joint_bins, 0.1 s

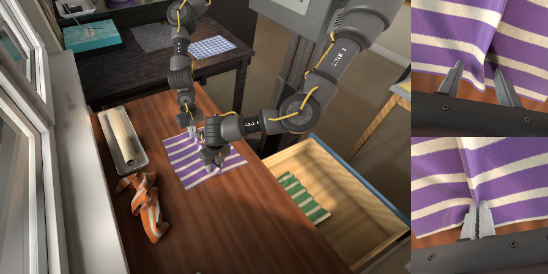R joints 61 1 -113 58 -48 -8 60, 489 -34 815, 0 14 -99, 100 -4 0, 2. L joints 45 16 -70 60 -69 -38 28, 497 170 819, 0 0 -100, -100 1 0, 48. Torso joints 940. Camera 783 602 1606, -32 -57 -76, -86 51 -1

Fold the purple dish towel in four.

128 128 128 128 128 128 128 7 128 128 128 129 128 128 129 79 128
